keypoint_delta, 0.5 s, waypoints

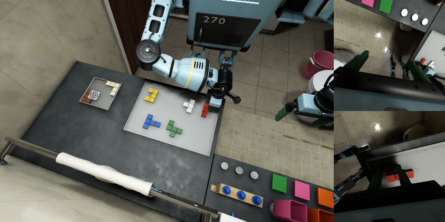R 207 778 408, 0 100 -1, -31 -1 -95, 40. L 423 551 231, 0 100 0, -98 0 21, 110. Base. Camera 803, -2 90 44, 100 2 0

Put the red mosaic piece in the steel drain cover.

R500500500491499474509500527 L500500500 B500500500
